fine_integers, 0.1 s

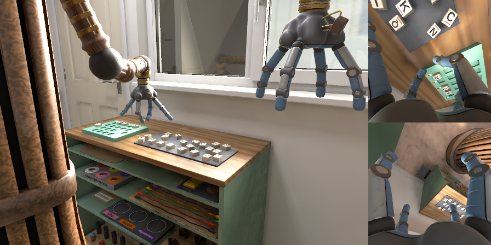R 416 -417 319, 0 0 -100, 0 100 0, 195, tips 0 -110 179, 109 0 179, 0 109 179, -109 0 179. L 546 420 91, 0 1 -100, -91 -42 -1, 31, tips 0 25 179, 146 0 157, 0 -25 179, -143 0 160. Base. Camera -180 -648 419, 66 70 -26, 73 -69 -1
41563,-41737,31944,-13,-31387,-21,19540,0,-10958,17893,10938,2,17899,0,10939,17899,-10939,2,17899,54582,42017,9125,-26438,16817,27,3124,0,2538,17903,14616,2,15742,11,-2547,17884,-14327,2,16003,0,0,0

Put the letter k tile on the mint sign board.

41567,-41725,31949,-11,-31389,-8,19540,0,-10956,17894,10935,2,17900,0,10935,17900,-10935,2,17900,54886,39338,9104,-23269,21125,-19,3077,0,2528,17925,14603,3,15697,11,-2545,17890,-14638,2,15700,-7,-7,2
